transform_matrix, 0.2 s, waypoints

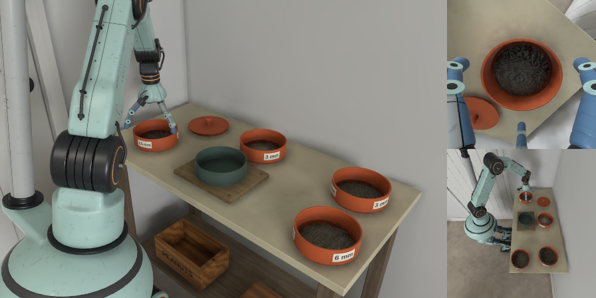R 376 324 71, 0 -1 -100, 0 100 -1, 142, tips 0 -94 139, 81 47 139, -81 47 139. Base. Camera -350 -652 655, 64 58 -50, 67 -74 0
matrix: -1.000 -0.001 -0.001 0.376 -0.001 1.000 -0.007 0.324 0.001 -0.007 -1.000 0.071; gripper: 0.142; thumb: 0.000 -0.094 0.139; index: 0.081 0.047 0.139; middle: -0.081 0.047 0.139
base: 0.000 0.000 0.000

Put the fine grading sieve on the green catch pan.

matrix: -1.000 -0.001 0.000 0.374 -0.001 1.000 -0.007 0.322 0.000 -0.007 -1.000 0.054; thumb: 0.000 -0.091 0.141; index: 0.078 0.045 0.141; middle: -0.078 0.045 0.141
